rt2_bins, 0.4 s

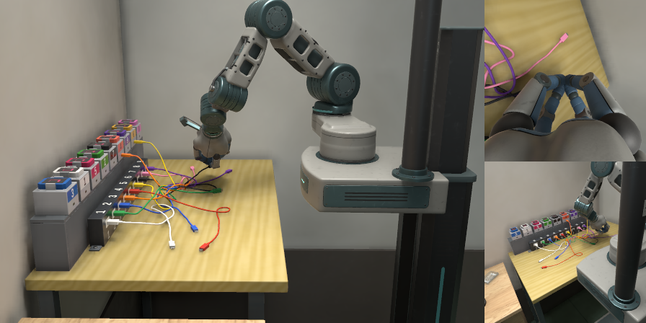R 430 -243 62, 10 -69 -72, -95 -28 14, 0, tips 0 -10 159, 9 0 159, 0 8 159, -11 0 160. Base. Camera 267 1257 479, 5 -96 -27, -100 -5 0

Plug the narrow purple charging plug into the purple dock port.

0 128 115 108 128 128 144 255 128 128 128 128 128 128 128 128 128 128 128 128 128 128 128
